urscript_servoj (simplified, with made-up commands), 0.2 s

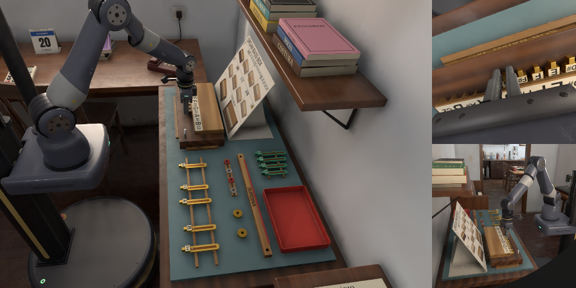R joints -30 46 82 0 53 30, 482 242 69, -1 -1 -100, -1 100 -1, 11. Torso joints 475. Base. Camera 444 -788 830, 12 72 -68, 99 -13 4
servoj([-0.5227, 0.8074, 1.4270, -0.0076, 0.9213, 0.5180])
rq_move(231)
set_torso([0.475])
set_base([0.000, 0.000, 0.0000])

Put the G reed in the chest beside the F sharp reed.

servoj([-0.5219, 0.8094, 1.4254, -0.0079, 0.9220, 0.5178])
rq_move(213)
